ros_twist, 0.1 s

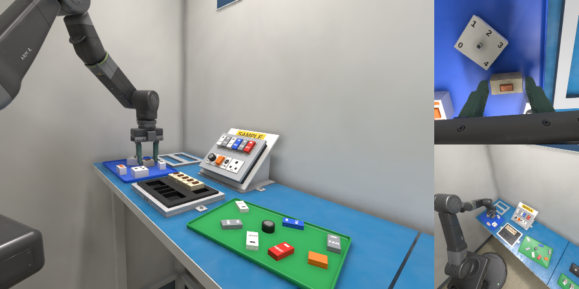R 600 -7 33, 0 0 -100, 90 -43 0, 52. Camera -59 -587 248, 90 40 -17, 41 -91 4

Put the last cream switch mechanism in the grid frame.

twist: {linear: {x: 0.000, y: 0.000, z: 0.000}, angular: {x: 0.00, y: 0.00, z: 0.00}}
gripper: {position: 0.012}
